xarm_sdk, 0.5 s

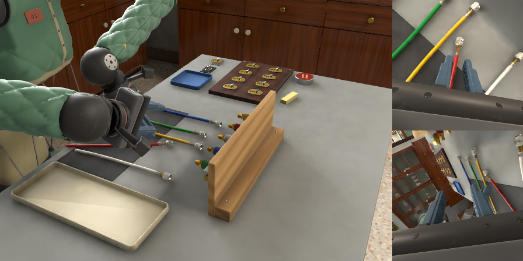R 769 -461 156, 21 87 -44, -28 -38 -88, 44. L 704 -356 49, 47 18 -87, 35 -94 0, 20. Camera 1092 -1133 579, -27 81 -52, 95 32 -1
right.set_servo_cartesian([768.6, -460.7, 156.3, -116.6, 9.3, -18.2])
right.set_gripper_position(340)
left.set_servo_cartesian([703.9, -356.0, 49.1, -179.7, -30.0, 20.4])
left.set_gripper_position(154)

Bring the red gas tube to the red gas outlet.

right.set_servo_cartesian([768.1, -460.8, 156.7, -116.5, 9.3, -18.2])
left.set_servo_cartesian([710.4, -352.2, 16.0, -180.2, -29.8, 21.1])
